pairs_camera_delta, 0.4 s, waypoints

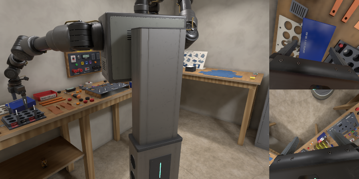R 147 -418 1278, 1 95 30, -94 11 -33, 110. L -785 76 1110, -9 89 44, 88 28 -39, 110. Base. Camera 1321, 0 -95 -30

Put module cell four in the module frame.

R: position x=+1 y=+0 z=+0 | L: position x=-3 y=+31 z=+16 rotation rx=+0.5 ry=-0.1 rz=+0.2 | base forward=+0 left=+0 turn_left=+0.0
